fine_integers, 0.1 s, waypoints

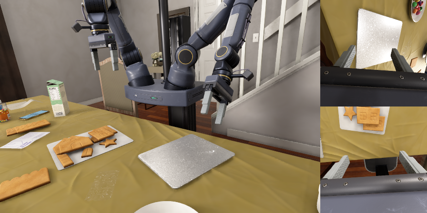R 441 63 261, 0 0 -100, 0 -100 0, 110. L 345 461 96, 64 5 -76, 76 -20 62, 78. Camera 883 708 312, -72 -63 -29, -63 77 -7
44114,6254,26090,31394,13,-41,11000,34533,46085,9588,20206,16805,7869,7760

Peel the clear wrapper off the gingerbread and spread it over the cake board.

44100,6282,26049,31407,14,-19,11000,33815,46281,13544,20832,17346,6836,11000
